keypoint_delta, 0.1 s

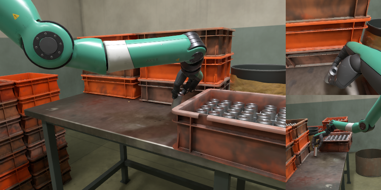R 141 200 800, -35 83 43, 77 0 63, 15, tips 21 33 153, 23 82 155, 9 55 79. Camera 289, -1 24 97, 100 4 0

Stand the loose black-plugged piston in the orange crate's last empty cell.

R491495499520509497498509479t502509499i501491498m500501499
